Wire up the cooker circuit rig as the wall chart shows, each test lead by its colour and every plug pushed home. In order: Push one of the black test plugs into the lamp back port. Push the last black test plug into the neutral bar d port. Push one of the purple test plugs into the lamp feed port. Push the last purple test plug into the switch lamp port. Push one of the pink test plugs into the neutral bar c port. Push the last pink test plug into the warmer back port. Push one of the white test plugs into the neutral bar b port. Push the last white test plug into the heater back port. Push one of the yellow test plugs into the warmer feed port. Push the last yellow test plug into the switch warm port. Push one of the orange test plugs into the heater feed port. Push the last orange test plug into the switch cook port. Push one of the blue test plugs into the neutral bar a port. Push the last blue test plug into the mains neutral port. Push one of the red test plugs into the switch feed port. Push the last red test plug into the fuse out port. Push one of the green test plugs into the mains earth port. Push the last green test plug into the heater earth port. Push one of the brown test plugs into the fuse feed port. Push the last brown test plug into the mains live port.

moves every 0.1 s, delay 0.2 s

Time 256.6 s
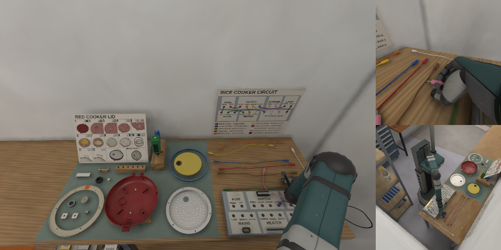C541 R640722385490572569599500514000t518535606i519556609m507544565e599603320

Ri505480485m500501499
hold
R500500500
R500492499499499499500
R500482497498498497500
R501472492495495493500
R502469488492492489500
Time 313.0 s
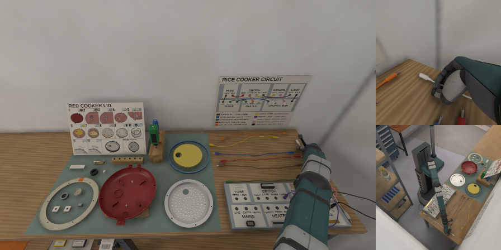C541 R672701425488576563598500518000t518537607i519551608m507544571e599628321

R480470504497496499500t500504498m500500497
R473473505496495499500m500500497
R465479507496493499500i500496497m500500497
R459484508495491499500t500505497i501495497m500501498
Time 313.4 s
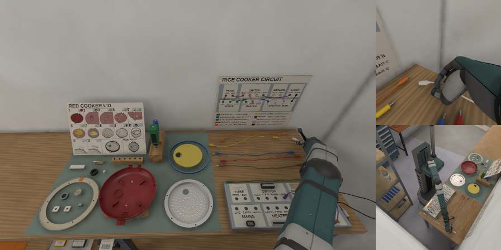C541 R664689427486578560597499524000t518537607i519551608m507544567e597611323

R456488509494491499500t500504498i501496497m500501498
R455489509494490499500t500505498i501495497
R455490509495490498500
R455490509495490498500
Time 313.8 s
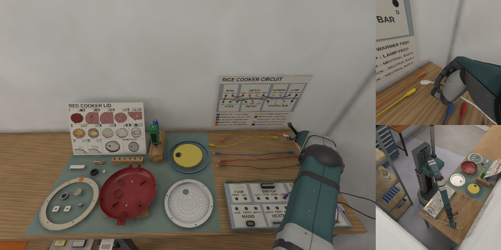C541 R647684430480583552593499536000t518537607i519551608m507545564e590598325

R457490509495490498500t500504498i501496497
R462491508495491499500m500500501
R472493506497494499500
R481497504498496499500
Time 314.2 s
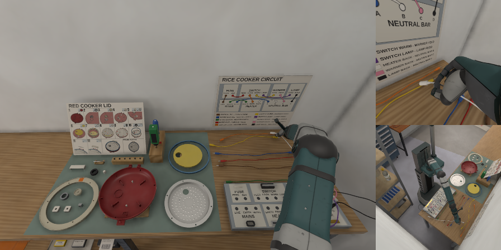C541 R630680433476587544587500548000t518537607i519551608m507545564e583591326

R490498502499498500500
hold
hold
hold
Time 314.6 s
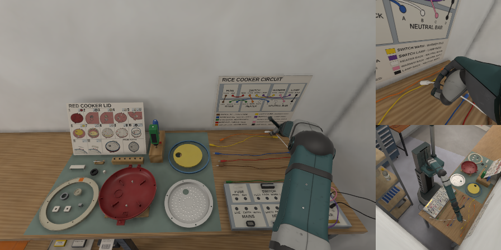C541 R625679433475588541586500552000t518537607i519551608m507545565e581589326

hold
hold
hold
hold
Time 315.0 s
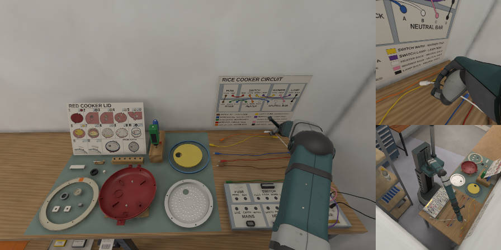C541 R624679434475588541586500552000t518537607i519551608m507545565e581589326

hold
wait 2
R501501500
R504509496499499499500
R507517491497498498500
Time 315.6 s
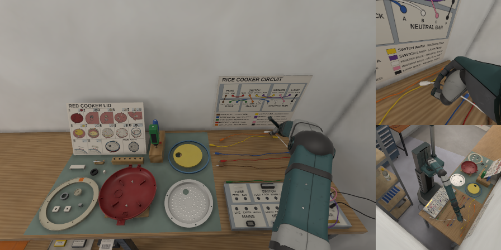C541 R625679434475588541586500552000t518537607i519551608m507545565e581590326

R509524487496497497500
R510528485495497497500
R511529484495498497500
R511526485496498497500
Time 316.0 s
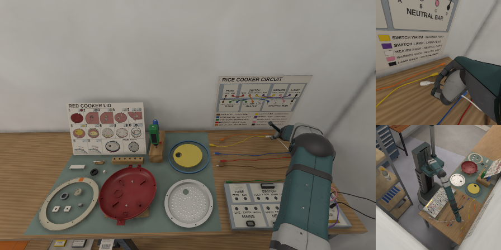C541 R628688429477591535584500555000t518537607i519551608m507545565e583593327

R511524485497499498500
R511521486497499498500
R509519487497499498500
R507515489
